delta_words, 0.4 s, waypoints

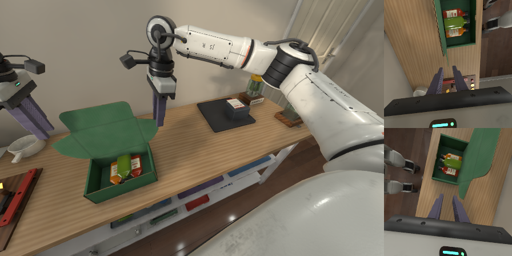R -123 296 359, -21 98 -4, -46 -6 89, 30. L -464 284 287, -10 99 -4, 38 0 -92, 30. Base. Head -27 43. Camera 549, 0 69 73, 100 0 0

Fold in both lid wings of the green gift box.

R left 22 up 9 away 61 tipnear 4 cw 5 L right 0 tipaway 0 B500500500
